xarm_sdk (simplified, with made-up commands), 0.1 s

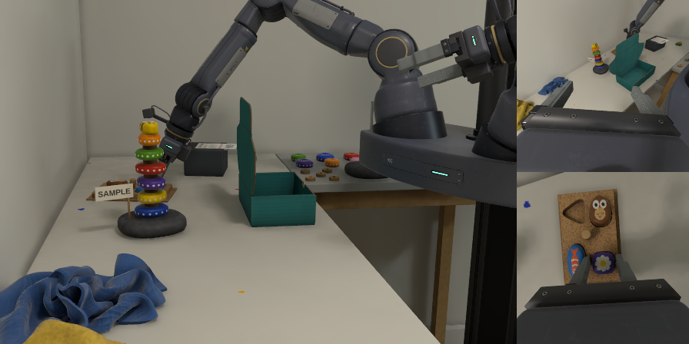R 507 -551 32, 36 -25 -90, -57 -82 0, 48. L 314 114 333, 52 -77 -37, -85 -44 -28, 110. Base. Camera 1097 877 407, -52 -83 -22, -85 53 1
right.set_servo_cartesian([506.7, -551.3, 31.9, -180.0, -25.8, -34.6])
right.set_gripper_position(368)
left.set_servo_cartesian([314.2, 113.8, 332.9, -142.4, -62.5, -97.1])
left.set_gripper_position(850)
base.move(0.0, 0.0, 0.0)

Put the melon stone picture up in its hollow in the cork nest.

right.set_servo_cartesian([506.6, -551.3, 38.3, -180.0, -25.8, -34.6])
right.set_gripper_position(423)
left.set_servo_cartesian([314.4, 113.7, 332.9, -142.4, -62.5, -97.1])
base.move(0.0, 0.1, 0.0)
